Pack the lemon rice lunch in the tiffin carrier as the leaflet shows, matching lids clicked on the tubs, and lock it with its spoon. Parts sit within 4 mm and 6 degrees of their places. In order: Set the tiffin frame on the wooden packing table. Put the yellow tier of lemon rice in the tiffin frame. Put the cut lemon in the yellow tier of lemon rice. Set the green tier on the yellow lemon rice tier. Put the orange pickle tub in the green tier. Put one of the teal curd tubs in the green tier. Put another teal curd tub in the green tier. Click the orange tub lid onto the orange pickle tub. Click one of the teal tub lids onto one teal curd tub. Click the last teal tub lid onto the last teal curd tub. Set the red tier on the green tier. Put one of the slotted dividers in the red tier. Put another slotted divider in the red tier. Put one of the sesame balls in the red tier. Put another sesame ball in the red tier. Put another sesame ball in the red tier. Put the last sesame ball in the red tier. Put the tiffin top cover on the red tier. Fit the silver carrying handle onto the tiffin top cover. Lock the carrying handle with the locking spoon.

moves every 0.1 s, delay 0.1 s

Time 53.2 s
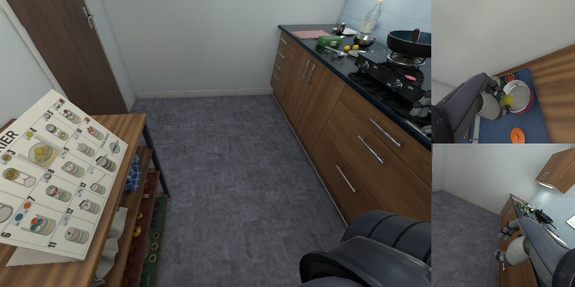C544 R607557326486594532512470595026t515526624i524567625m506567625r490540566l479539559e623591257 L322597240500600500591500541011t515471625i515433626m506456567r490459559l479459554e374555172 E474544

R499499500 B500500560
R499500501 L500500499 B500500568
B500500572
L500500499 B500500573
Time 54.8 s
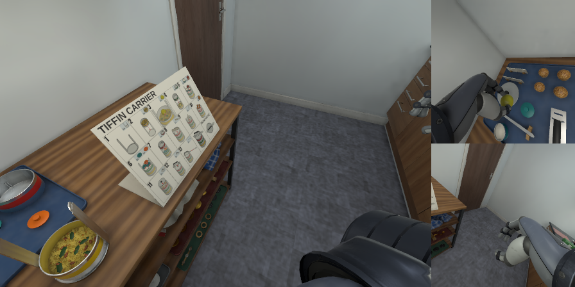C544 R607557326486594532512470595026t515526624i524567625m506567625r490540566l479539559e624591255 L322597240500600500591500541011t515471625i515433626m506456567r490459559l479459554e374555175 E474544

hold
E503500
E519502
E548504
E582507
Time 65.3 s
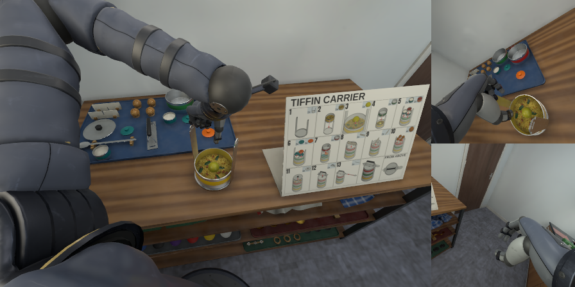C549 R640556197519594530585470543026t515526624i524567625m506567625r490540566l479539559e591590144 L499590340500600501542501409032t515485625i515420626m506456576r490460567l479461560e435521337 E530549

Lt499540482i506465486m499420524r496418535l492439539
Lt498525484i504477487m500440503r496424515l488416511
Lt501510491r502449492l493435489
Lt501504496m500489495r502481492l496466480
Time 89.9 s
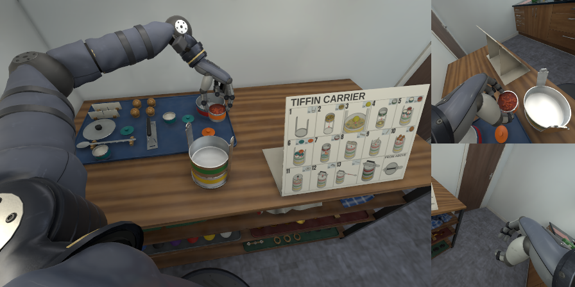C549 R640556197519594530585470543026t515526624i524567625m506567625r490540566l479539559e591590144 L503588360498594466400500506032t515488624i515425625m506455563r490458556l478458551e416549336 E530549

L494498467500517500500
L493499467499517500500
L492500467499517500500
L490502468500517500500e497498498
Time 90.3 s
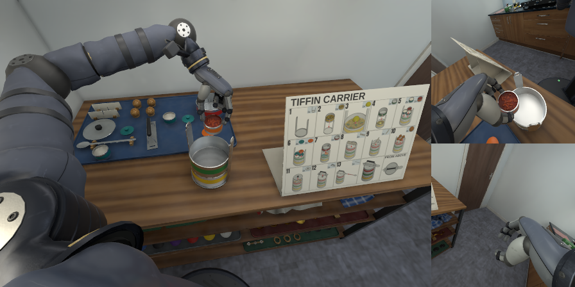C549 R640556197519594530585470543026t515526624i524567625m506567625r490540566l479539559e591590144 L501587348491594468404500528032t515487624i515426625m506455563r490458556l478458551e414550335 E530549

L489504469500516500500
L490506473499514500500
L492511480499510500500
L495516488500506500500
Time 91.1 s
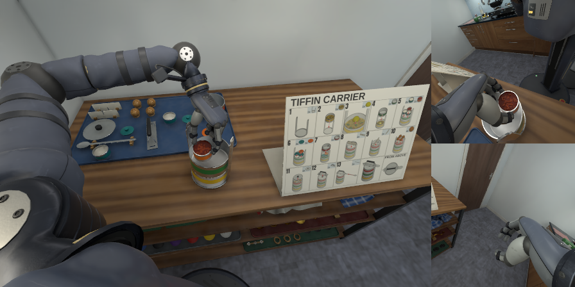C549 R640556197519594530585470543026t515526624i524567625m506567625r490540566l479539559e591590144 L494596332482594472416500555032t515487624i515426625m506455563r490458556l478458551e411552333 E530549

hold
hold
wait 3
L502501500499500501500
L503503501497500502500
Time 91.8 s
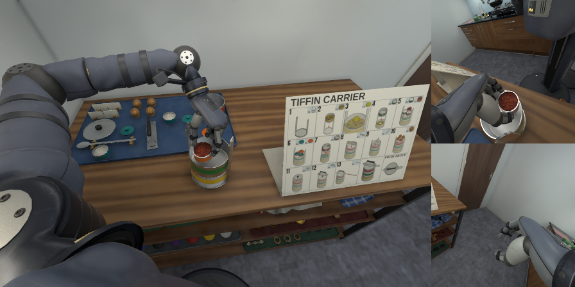C549 R640556197519594530585470543026t515526624i524567625m506567625r490540566l479539559e591590144 L494597332482594472416500555032t515487624i515426625m506455563r490458556l478458551e411553333 E530549

L503505502497500503500
L503508502497500502500
L501516500
L500523498e502505501
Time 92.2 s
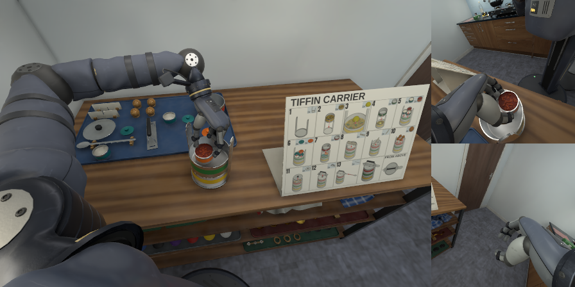C549 R640556197519594530585470543026t515526624i524567625m506567625r490540566l479539559e591590144 L495600332479592468416500555032t515487624i515426625m506455563r490458556l478458551e414554335 E530549

L499525499e500503500
L500522500e500505500
L500518500
L500512499
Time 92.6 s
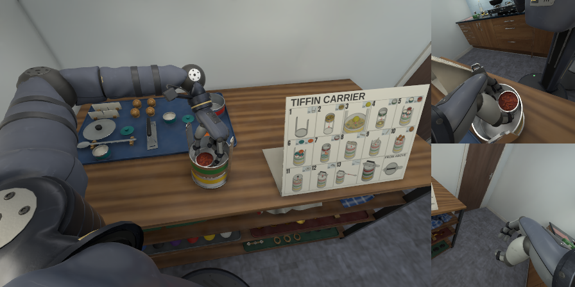C549 R640556197519594530585470543026t515526624i524567625m506567625r490540566l479539559e591589144 L496610332479592467416500555032t515487624i515426625m506455563r490458556l478458551e415557335 E530549

L500506500
hold
hold
hold
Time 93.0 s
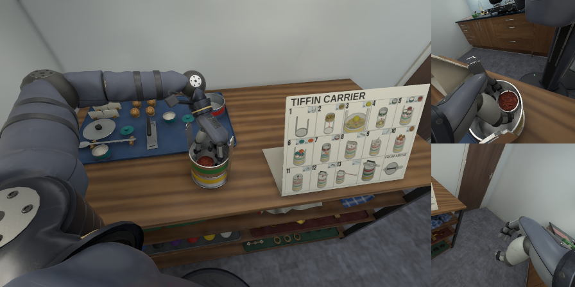C549 R640555197519594530585470543026t515526624i524567625m506567625r490540566l479539559e591589144 L496613332479592467416500555032t515487624i515426625m506455563r490458556l478458551e415557335 E530549

Lt500495500i501505500
Lt500501500i500501500
Lt500502500i500499500
Lt500502500i500498500
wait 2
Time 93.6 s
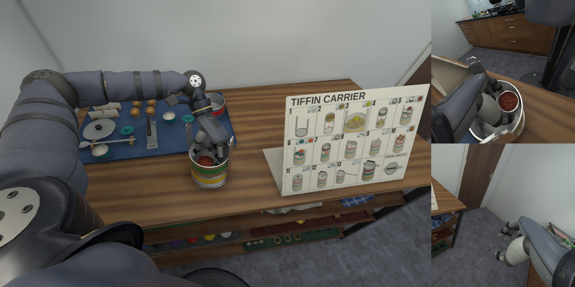C549 R640555197519594530585470543026t515526624i524567625m506567625r490540566l479539559e591589144 L496613332479592467416500555036t515490624i515423626m506455563r490458556l478458551e415557335 E530549

Li500497500m500500502r500501501l500501501
Lt500497500i500497500m500501506r501503503l500500503
Lm500502507r500502506l500501504
Lm500501507
Lr500500503
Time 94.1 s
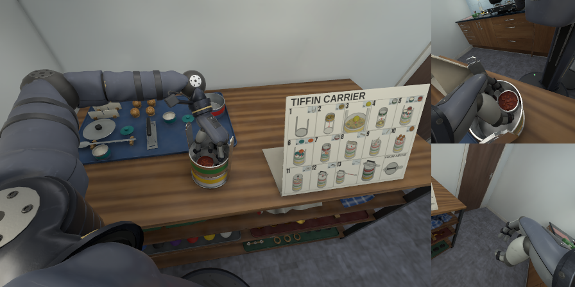C549 R640555197519594530585470543026t515526624i524567625m506567625r490540566l479539559e591589144 L496613332479592467416500555034t515488624i515420626m506457570r490460561l478459555e415557335 E530549

Lr500500502l500500502
L500492500r500500502
L500482500
L500469499l501501501
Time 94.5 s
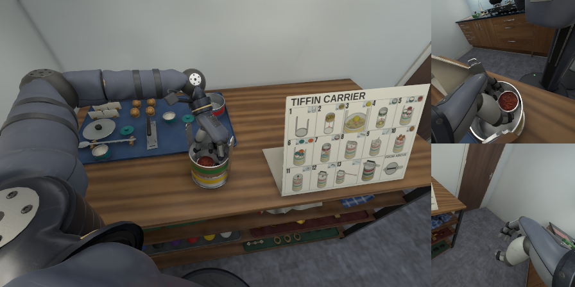C549 R640555197519594530585470543026t515526624i524567625m506567625r490540566l479539559e591589143 L496610332479592467416500555034t515488624i515420626m506457572r490460563l478459557e415557335 E530549

L500458499m500500501r500500502
L501452497e499483499
L502453494m500500502l500500501e501481500
L505464488l500500501e503486501
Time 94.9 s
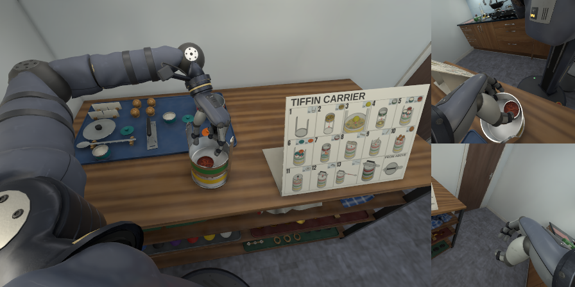C549 R640556197519594530585470543026t515526624i524567625m506567625r490540566l479539559e591590144 L496590331479592468416500555034t515487624i515420626m506457573r490460565l478460558e414550335 E530549

L508478482e502494501
L509488478r500500501
L509493477l501501501
L507495484
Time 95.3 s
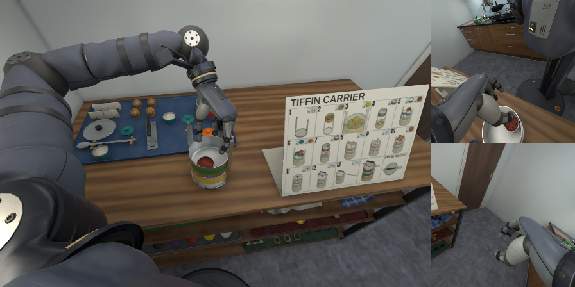C549 R640556197519594530585470543026t515526624i524567625m506567625r490540566l479539559e591590144 L499584323479592468416500555034t515487624i515420626m506457574r490460566l478460559e415548335 E530549

hold
hold
hold
hold
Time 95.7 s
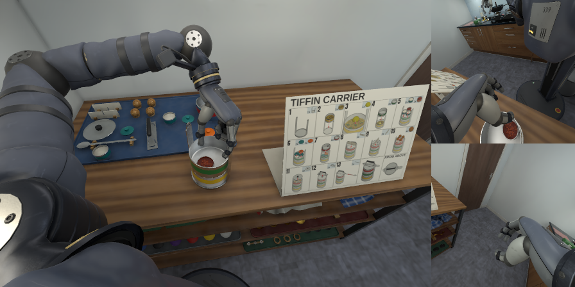C549 R640556197519594530585470543026t515526624i524567625m506567625r490540566l479539559e591590144 L500583320479592467416500555034t515487624i515420626m506457574r490460566l479461559e415548335 E530549

L500500499
B500500507
L500500500 B500500523
R500500501 L499500501 B500500541
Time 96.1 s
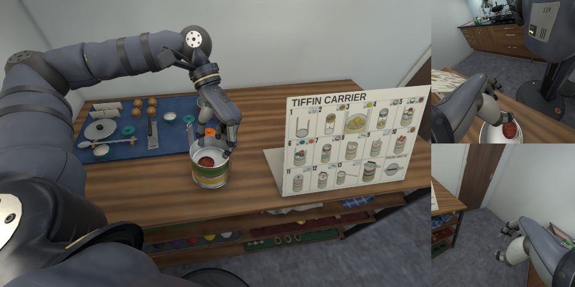C549 R640556197518594530585470543026t515526624i524567625m506567625r490540566l479539559e590590143 L500583320479592467416500555034t515487624i515420626m506457574r490460566l479461559e416548336 E530549

R499499502 L498500501 B500500552
R499499502 B500500550
B500500537
B500500517
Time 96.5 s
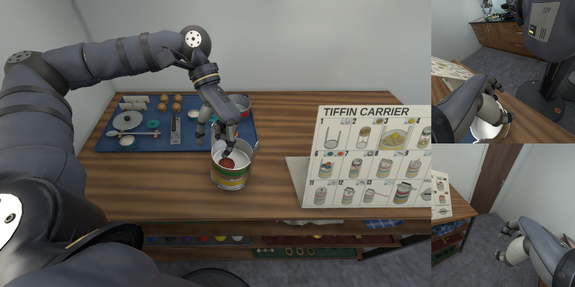C549 R640556197519594529585470543026t515526624i524567625m506567625r490540566l479539559e591590143 L500583320479592467416500555034t515487624i515420626m506457574r490460566l479461559e415548335 E530549

R501501497 L502500499
hold
hold
hold
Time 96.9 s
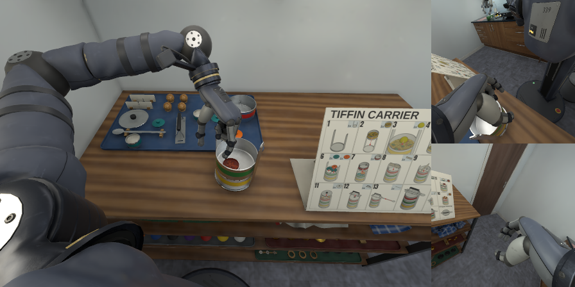C549 R640556197518594530585470543026t515526624i524567625m506567625r490540566l479539559e590590144 L500583320479592467416500555034t515487624i515420626m506457574r490460566l479461559e415548335 E530549

hold
hold
hold
L500493500
L499486502
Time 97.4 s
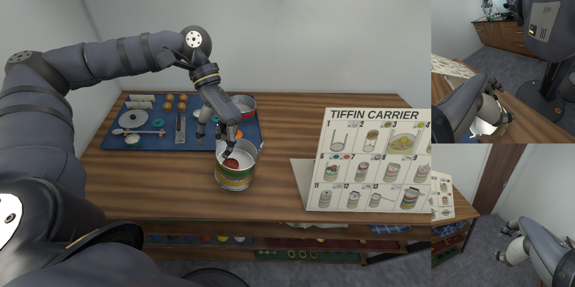C549 R640556197519594530585470543026t515526624i524567625m506567625r490540566l479539559e590590144 L500583320479592467416500555034t515487624i515420626m506457574r490460566l479461559e415548335 E530549

L498480507502497499500
L497478514503494498500
L494483523505491497500
L493492530507489496500
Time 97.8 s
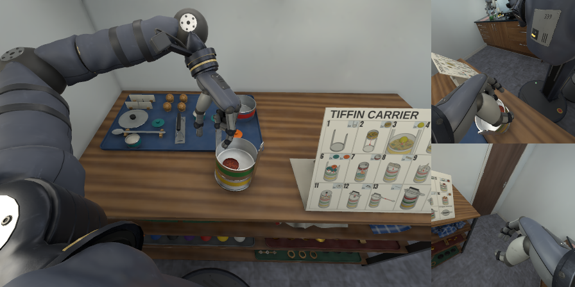C549 R640556197518594530585470543026t515526624i524567625m506567625r490540566l479539559e590590144 L500576323482593469414500551034t515487624i515420626m506457574r490460566l479461559e414546335 E530549

L492500534508487496500
L492505536509487497500
L492509537509486497500
L492512536509486497500
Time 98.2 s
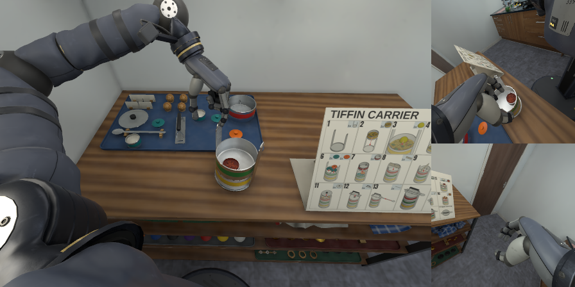C549 R640556197519594530585470543026t515526624i524567625m506567625r490540566l479539559e591590144 L497575338492597477406500535034t515487624i515420626m506457574r490460566l479461559e409546331 E530549

L492515536510486498500e488501491
L492517537510486498500
L493517537510486498500
L493519537510486499500
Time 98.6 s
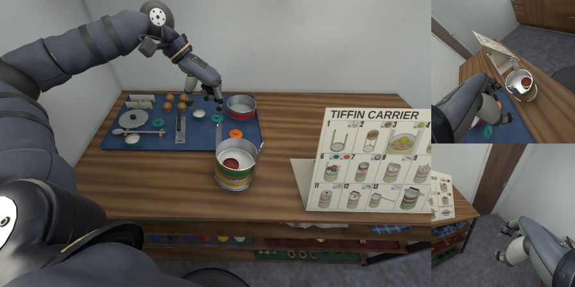C549 R640556197519594530585470543026t515526624i524567625m506567625r490540566l479539559e591590144 L494581354499599490401500514034t515487624i515420626m506457574r490460566l479461559e404547327 E530549

L493521537511485500500
L492522537511485501500
L493523537510486501500
L494524537510486501500
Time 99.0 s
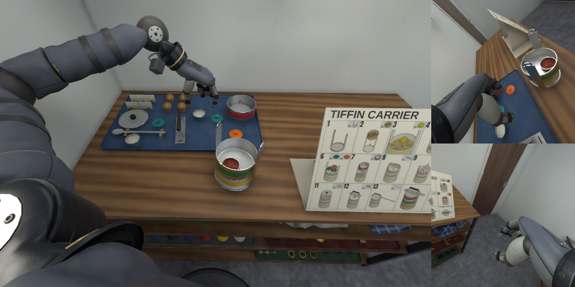C549 R640556197519594530585470543026t515526624i524567625m506567625r490540566l479539559e591590144 L491590371500600505400500493034t515487624i515420626m506457574r490460566l479461559e401550326 E530549

L494526537510486502500
L494527536510486502500
L494528536510486503500
L495529535510486503500e510503509
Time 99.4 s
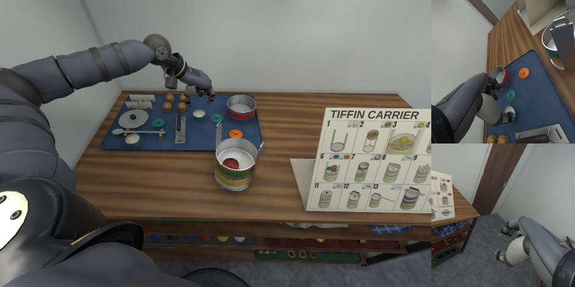C549 R640556197519594530585470543026t515526624i524567625m506567625r490540566l479539559e591590144 L487602389494598520405500470034t515487624i515420626m506457574r490460566l479461559e404553328 E530549

L496529532509488503500e512502510
L496529527507490503500
L498524518505493502500
L499518510503495501500
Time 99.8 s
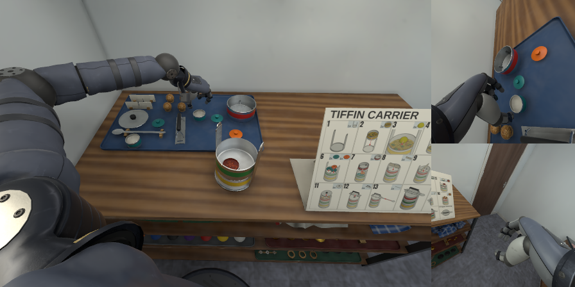C549 R640556197519594530585470543026t515526624i524567625m506567625r490540566l479539559e590590144 L485614402485595529411500454034t515487624i515420626m506457574r490460566l479461559e408554331 E530549

L499510504
hold
hold
hold
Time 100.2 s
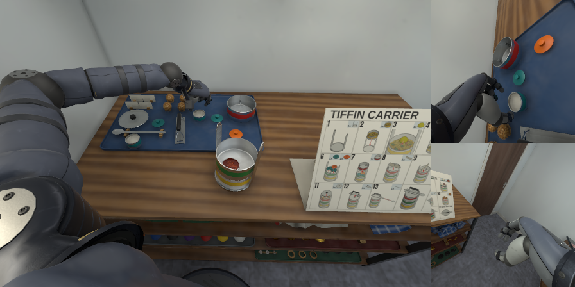C549 R640556197519594530585470543026t515526624i524567625m506567625r490540566l479539559e591590144 L485618404484594530413501451034t515487624i515420626m506457574r490460566l479461559e409555332 E530549

hold
L501506500t500505500i500493500
L501514500
L500519500t500505500
L500519500
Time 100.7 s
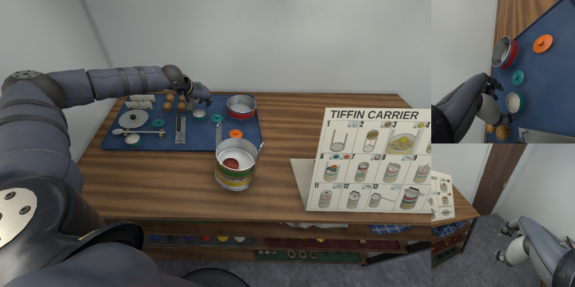C549 R640556197519594530585470543026t515526624i524567625m506567625r490540566l479539559e591590144 L485621404484594530413501451039t515490624i515415626m506457574r490460566l479461559e410556332 E530549

L500515500
L500511500
L500505500
hold
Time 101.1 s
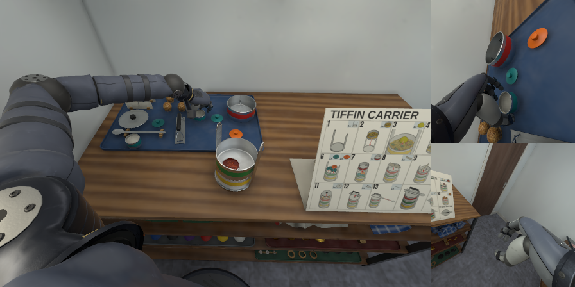C549 R640556197519594530585470543026t515526624i524567625m506567625r490540566l479539559e591590144 L485628404484594530413501452042t515493624i515414626m506457574r490460566l479461559e411559333 E530549

hold
Lt500495500i500503500
Li500504500
Lt500495500i500504500
Lt500496500i500504500
Lt500497500i500505500
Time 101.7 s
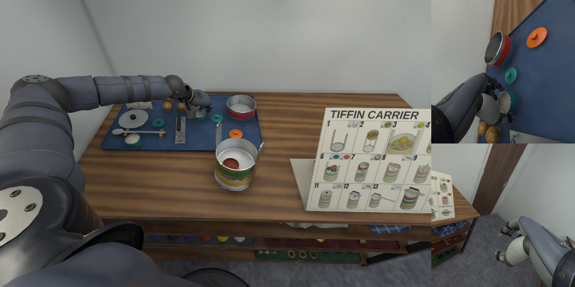C549 R640556197519594530585470543026t515526624i524567625m506567625r490540566l479539559e591590144 L485628404484594530413501452035t515487624i515418626m506457574r490460566l479461559e411559333 E530549

Lt500497500
Lt500497500i500505500
Lt500501500i500501500
Lt500496499i500505499m500500499r500499499
Lt501491499i501509499m500500497r500500497l500500497
Lt501489499i501509499l501500497
Lt501489499i501510499m500500497r500500497
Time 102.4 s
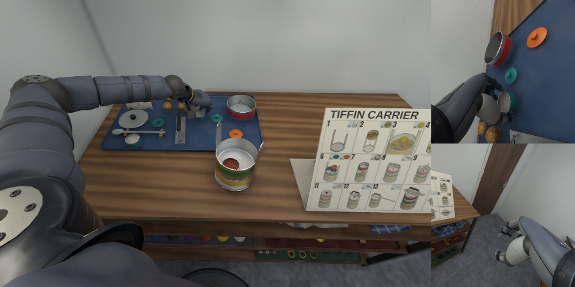C549 R640556197519594530585470543026t515526624i524567625m506567625r490540566l479539559e590590144 L485628404484594530413501452031t515486624i515422625m506457573r490460565l479461559e411559333 E530549

L500500500m500500497r500500497l501499497
Li501511499m500500497r500500497
L500499500m500500497r500500497
L501493500m500500497r500500497l500500498
L504484500
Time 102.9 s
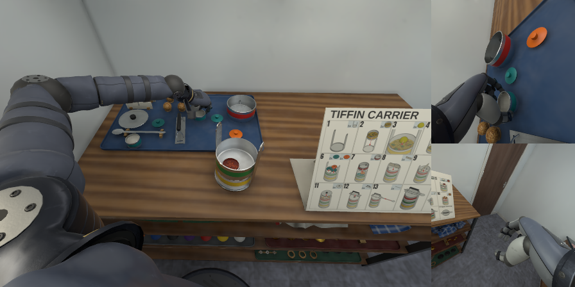C549 R640556197519594530585470543026t515526624i524567625m506567625r490540566l479539559e591590144 L485627404484594530413501452030t515485624i515423626m506457568r490460560l479460554e411558333 E530549

L514475500t500489499m500500497r500499497l500500498
L526469499
L538468497500501501500e521488513
L545470495m500499498r500499499l500499499e528488514
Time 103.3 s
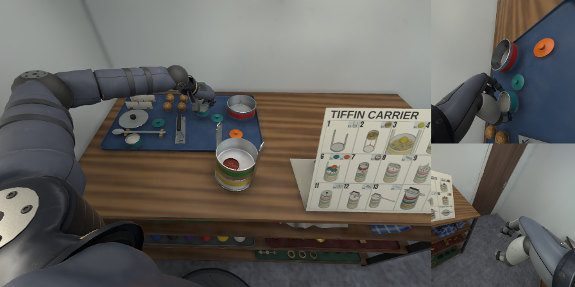C549 R640556197519594530585470543026t515526624i524567625m506567625r490540566l479539559e591590144 L491618404484594530413501452030t515485624i515423626m506457565r490460558l479460552e413556334 E530549

L549473491500501500500e531491515
L549476487e531491513
L547477482500501500500m500499499r499499499l500499499e530489511
L545478476500502500500
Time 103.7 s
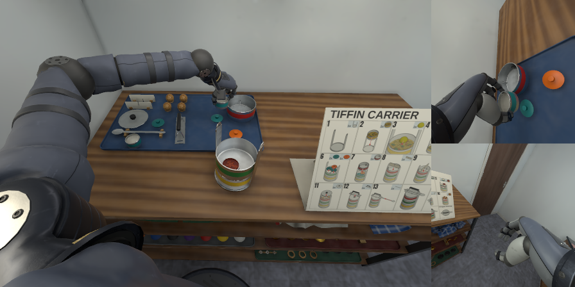C549 R640556197519594530585470543026t515526624i524567625m506567625r490540566l479539559e591590144 L511607401484594530412500453031t515485624i515423626m506456563r490459557l478459551e426552340 E530549

L540480467
L533482460500502500500
L521484454
L510487449500501499500e499491499
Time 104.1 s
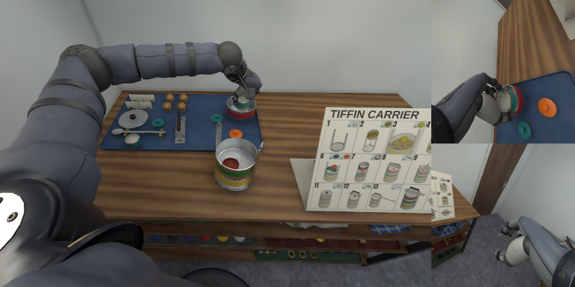C549 R640556197519594530585470543026t515526624i524567625m506567625r490540566l479539559e591590144 L528598387485594530411500455031t515485624i515423626m506455563r490458556l478458551e435548343 E530549

L498491446500502499500e491493497
L488494446e485493495
L480498448499501500500
L476501451499501501500
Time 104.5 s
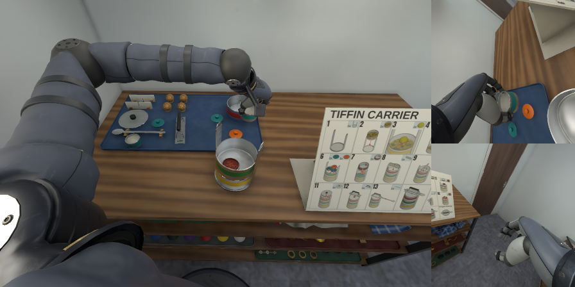C549 R640556197519594530585470543026t515526624i524567625m506567625r490540566l479539559e591590144 L528593362487594531410501457031t515485624i515423626m506455563r490458556l478458551e430544341 E530549

L474503456
L474506463499501500500
L479509473
L486510484
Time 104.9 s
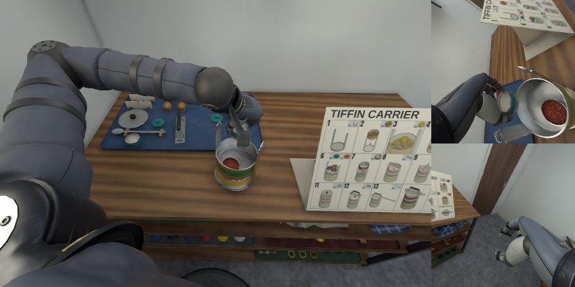C549 R640556197518594530585470543026t515526624i524567625m506567625r490540566l479539559e591589144 L517595344487594531409501458031t515485624i515423626m506455563r490458556l478458551e422546338 E530549

L494507493
hold
hold
hold
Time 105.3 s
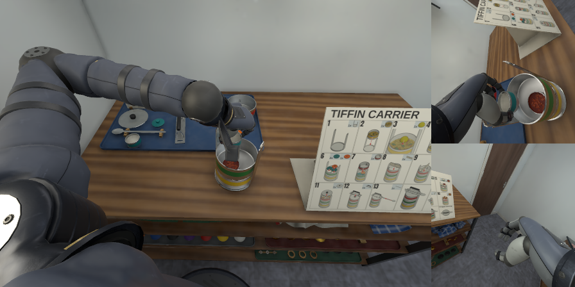C549 R640556197518594530585470543026t515526624i524567625m506567625r490540566l479539559e591590144 L514597341487594531409501458031t515485624i515423626m506455563r490458556l478458551e420547338 E530549

hold
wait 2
L500504499501501500500
L500510498501501499500
L499518499e498507500
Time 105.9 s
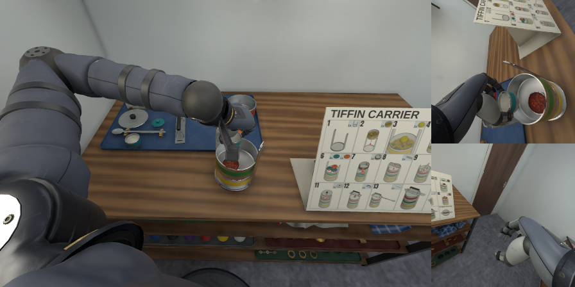C549 R640556197519594530585470543026t515526624i524567625m506567625r490540566l479539559e591590144 L515598341487594531409501459031t515485624i515423626m506455563r490458556l478458551e421547338 E530549

L499523501501500499500e500509500
L499525501e500511501
L500523500e501511501
L500517500
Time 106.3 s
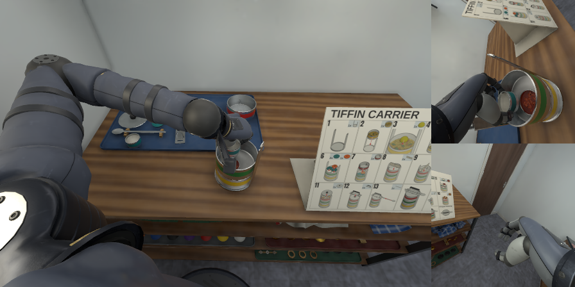C549 R640556197518594530585470543026t515526624i524567625m506567625r490540566l479539559e590590144 L514609341488594532409503459031t515485624i515423626m506455563r490458556l478458551e421553338 E530549

L500513499
L500506500
hold
hold
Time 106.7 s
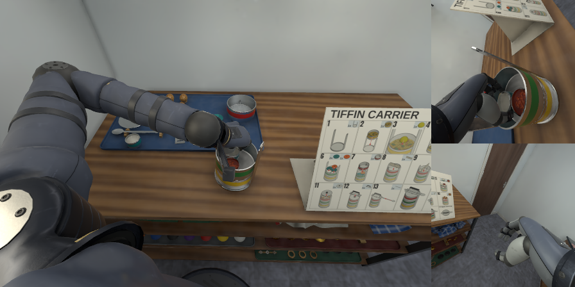C549 R640556197519594530585470543026t515526624i524567625m506567625r490540566l479539559e591590144 L514613341488594532409503459031t515485624i515423626m506455563r490458556l478458551e421554338 E530549

hold
L500500500t501495499i500505499r500499500
Lt501500500i500501500r500500499
Lt500502500i500498500r500501500
Lt500502500i500498500r500501500
hold
